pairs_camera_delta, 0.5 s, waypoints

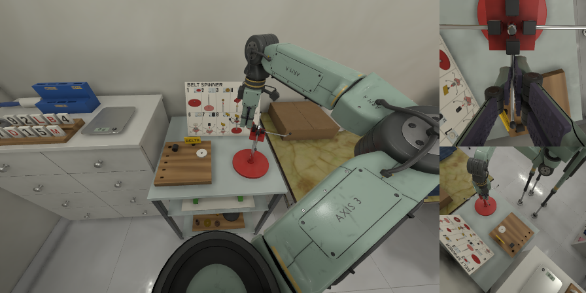R 105 -93 576, -4 70 71, -26 68 -68, 4. Base. Head -3 45. Camera 586, 0 -70 -71

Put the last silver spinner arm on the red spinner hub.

position x=+0 y=+3 z=+3 grip=-4 | base forward=+0 left=+0 turn_left=+0.0 | head pan=+0.1 tilt=+0.0
